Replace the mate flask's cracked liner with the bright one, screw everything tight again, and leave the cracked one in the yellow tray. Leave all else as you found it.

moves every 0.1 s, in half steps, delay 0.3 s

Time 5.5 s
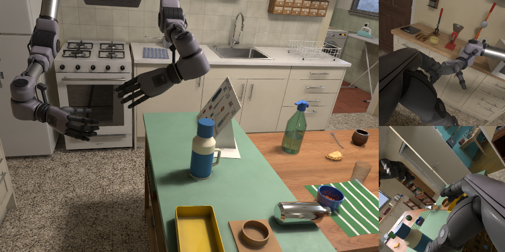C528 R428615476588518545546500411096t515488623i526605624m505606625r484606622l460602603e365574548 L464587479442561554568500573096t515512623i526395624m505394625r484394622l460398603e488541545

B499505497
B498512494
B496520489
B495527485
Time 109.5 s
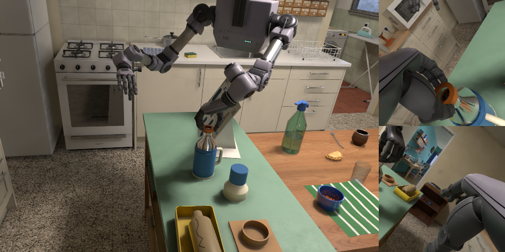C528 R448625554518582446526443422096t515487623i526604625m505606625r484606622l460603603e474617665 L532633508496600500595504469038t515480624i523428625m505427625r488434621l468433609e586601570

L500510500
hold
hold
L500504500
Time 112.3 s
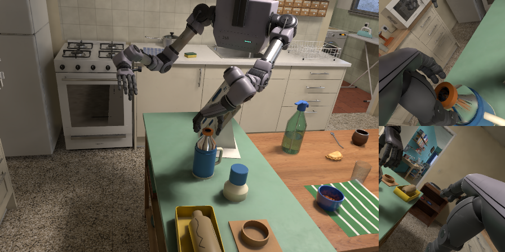C528 R448625554518582446526443422096t515487623i526604625m505606625r484606622l460603603e474617665 L532637508496600500595504469063t515492625i524415626m505415626r486415622l464414609e586602570

L506452494500494500500t500509500i501491500m500491500r499491500l498493498
L513458488501484499500t500511500i501489500m500489500r499490500l498492497
L522466476501474499500t500509500i501492500m500492500r499491500l499493497
L535488461501468499500
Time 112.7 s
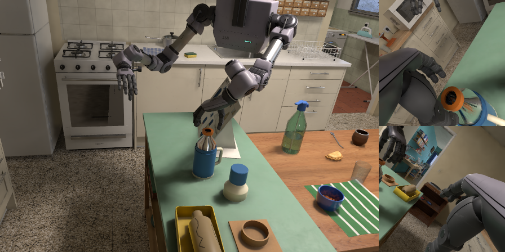C528 R448624554518582446526443422096t515487623i526604625m505606625r484606622l460603603e474617665 L532628508496600499596504471073t515497625i525409626m505409626r485409622l463409608e586600569

L548512446501464499500r500498500
L556542435503462497500
L565562426500460497500l500501501
L568576426500462497500
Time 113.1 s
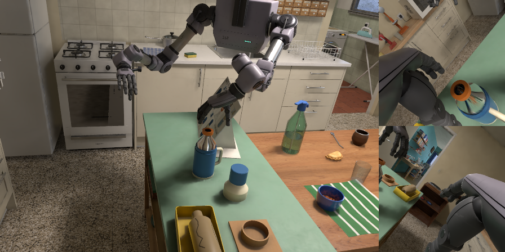C528 R448624554518582445526443422096t515487623i526604625m505606625r484606622l460603603e474617665 L539625501497600500600503491090t515506625i525401626m505401626r485400622l461403605e590601567

L569582428500462497500l500500501
L571584429499460499500
L569580436497460497500
L546552461499474499500
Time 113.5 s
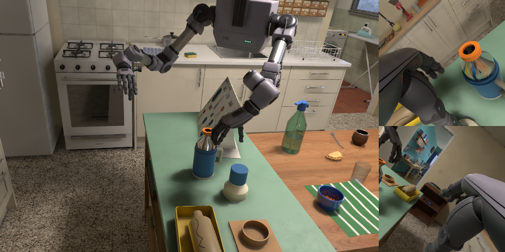C528 R448625554518582445526443422096t515487623i526604625m505606625r484606622l460603603e474617665 L552639486499600501598501519090t515506625i525401626m505401626r485401622l461403606e599602563

L517522486
L500502497497498500500
hold
hold
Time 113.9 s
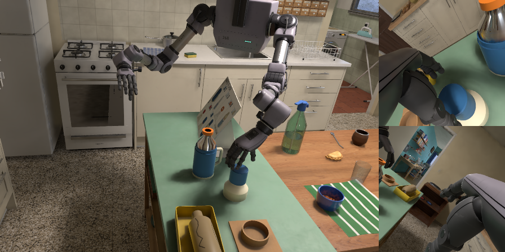C528 R448625554518582445526443422096t515487623i526604625m505606625r484606622l460603603e474617665 L562650477500600501593500537090t515506625i525401626m505401626r485401622l462404606e604601561

L500522500t500499500i500501500m500501500r500502500l500502501
L500544500t500496500i500504500m500504500r500505500l501504502
L501552501
L500548500t500497500i500504500m500504500r500505500
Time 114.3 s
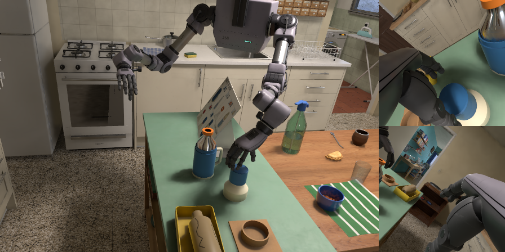C528 R448624554518582445526443422096t515487623i526604625m505606625r484606622l460603603e474617665 L562651477500600500593500538089t515506625i525401626m505401626r485401622l462405607e604602561

L501540499t500497500i500503500m500503500
L500532500i500501500m500501500r500504500l500502501
L500518500t501484501i500507501m500504500r500504500l501503501
Lt500500499i500501500m500503500r500502500l500501500
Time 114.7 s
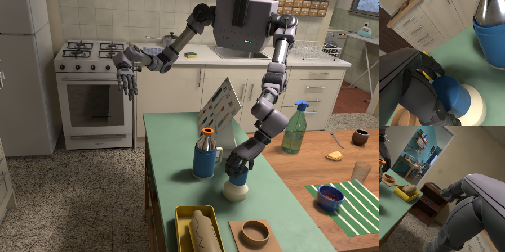C528 R448625554518582446526443422096t515487623i526604625m505606625r484606622l460603603e474617665 L562662477500600500593500538080t515501625i525407626m505406626r485407622l463408608e603601561

Lt500499499i500504499m500506499r500504500l501503501
Lt500500499i500505499m500507500r500505500l501504500
Lt500493500i499509500m500505500l501503500
Lt500495500i500505500m500505500r500505500l500502499
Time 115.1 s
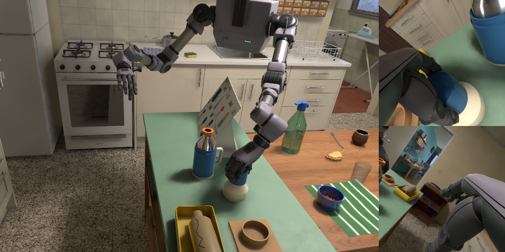C528 R448625554518582446526443422096t515487623i526604625m505606625r484606622l460603603e474617665 L562664477500600500593500538071t515496625i524410626m505410625r485411622l464413610e603600560

Lt500495500i500505500m500505500r500505500l500498498
Lt500486499i500506499m500503499r500505500l500500498
Lt502471496i499514499m500506499l500502498
Lt503459490i498520497m500510498r500502500
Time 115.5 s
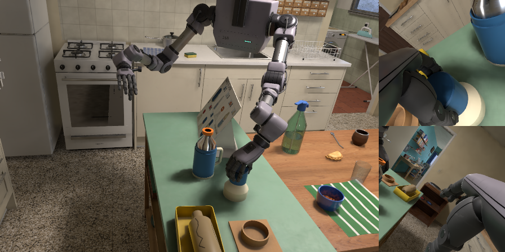C528 R448625554518582446526443422096t515487623i526604625m505606625r484606622l460603603e474617665 L562664477500600500593500538061t515492624i524416625m505416625r486417622l465418611e603600560

Lt504461491i498521497m500512498
Li498524496m500515497r500503500l501503500
Lt504467493i498522497m500515498r500503500
R506504497501502496500 L500496500t504473495i499518498m500512498
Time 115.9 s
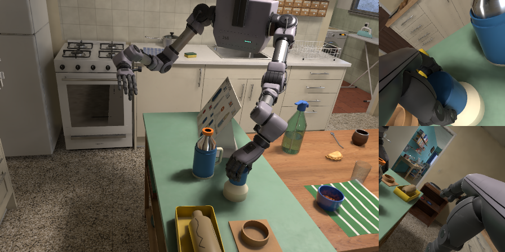C528 R448625554518582446526443422096t515487623i526604625m505606625r484606622l460603603e474617665 L562664477500600500593500538058t514488624i524416625m505415625r486420622l465420609e603600560

R534524478507506479500 L500476500t503479497i499514499m500509499
R567546457516512459500 L500454500t503483498i499512499m500508499
R589558445521516449500 L500440497t502486498i499510499m500507499
R590562444521518447500 L496430499500502500500t502487499
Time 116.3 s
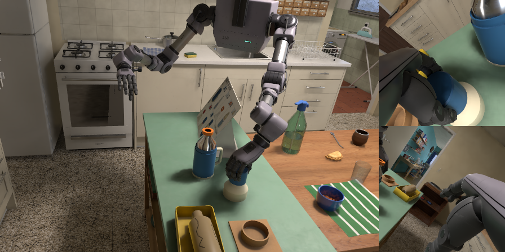C528 R451626553522582447521443420096t515487623i526604625m505606625r484606622l460603603e476619663 L562662477500600500593500538058t515489624i524416625m505415625r487423622l466423609e603601561

R586562448521516449500 L484418501500508500500t502482498i499512499m500508499
R586562448521516449500 L473406504500512500500t502477497i499514499m500509499
R587560446521516449500 L457396505500516500500t502473496i499515499
R590562446521518447500 L443394507503518500500
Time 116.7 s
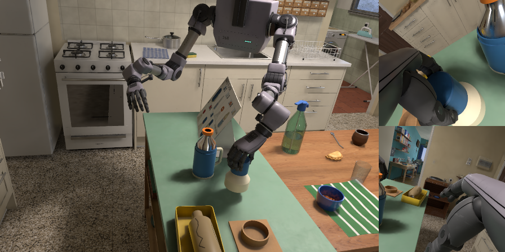C528 R470639542546576455491453412096t515487623i526604625m505606625r484606622l460603603e492625652 L561648477500600500593500535059t515490624i524417625m505416625r487423622l466423609e603601561

R589562448521518447500 L429396513503518500500t502474496
R589562448519516448500 L422404517500518500500t502475496
R587564449521516449500 L415414527500518500500
R584560452521516452500 L409422532500520500500
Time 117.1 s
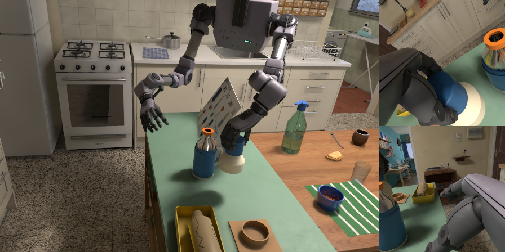C528 R489651531568561459467475409096t515487623i526604625m505606625r484606622l460603603e507627642 L550627479500600500597500524058t515489624i524417626m505416626r487423622l466423609e596592558

R551536470513510471500 L416440539500520500500
R520514489 L420454549500520500500
R499502501500502500500 L435476560501520501500t503476497
L451490559501518501500
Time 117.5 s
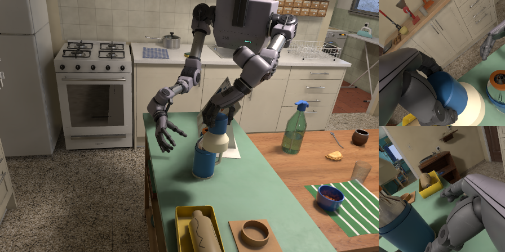C528 R506661522580542458454500411096t515487623i526604625m505606625r484606622l460603603e515624634 L532611485500600499599500511058t515489624i524417626m505416626r487423622l466423609e584581558

L475500538500512500500
L491500514500504500500
hold
hold
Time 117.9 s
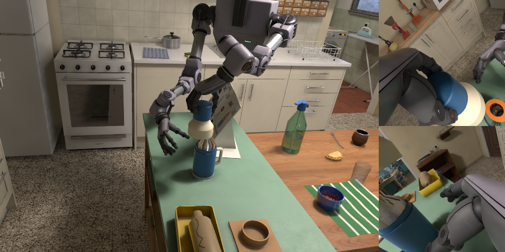C528 R506662522580542458453500412096t515487623i526604625m505606625r484606622l460603603e515624635 L522608496500600500600500499058t515490624i524417626m505416626r487423622l466423609e578581562

hold
hold
R523506486 L519500523
R547514474 L539504549
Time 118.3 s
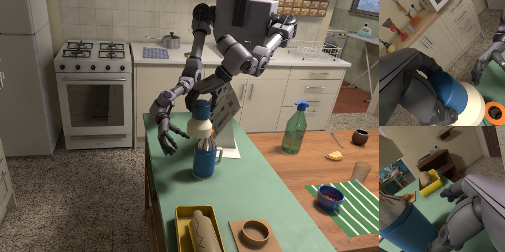C528 R506662522580542458453500412096t515487623i526604625m505606625r484606622l460603603e515624635 L522608496500600500600500499058t515490624i524417626m505416626r487423622l466423609e578582562

R564518469 L548510559
R559520471 L542510552
R550520471 L528520534
R543522475 L515536519
